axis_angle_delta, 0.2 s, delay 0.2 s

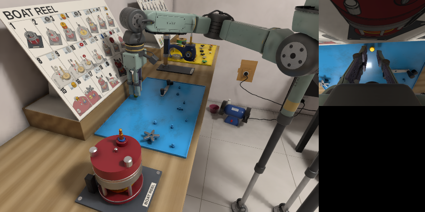R 710 -127 43, 0 1 -100, -31 -95 -1, 26. Camera 586 512 387, 5 -84 -55, -100 -6 1

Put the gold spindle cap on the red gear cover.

position: 0.0 0.0 -1.2; rotation: -0.51 0.13 -0.85 0.2
